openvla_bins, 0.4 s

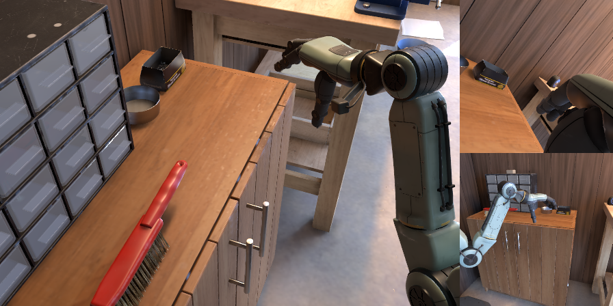R 136 -120 867, -23 41 88, -46 -85 27, 115, tips 19 -11 148, 27 124 150, 5 124 150, -17 124 146. Camera 1398, 1 -74 -68

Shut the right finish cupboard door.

done
